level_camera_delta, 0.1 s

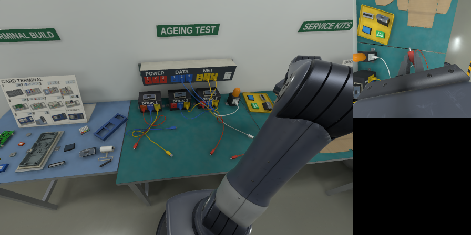R 496 417 464, 34 92 18, 49 -1 -87, 13. Base. Head -6 47. Camera 654, 0 73 68, 100 0 0

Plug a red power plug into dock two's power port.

R446493490498485504487 B500500500
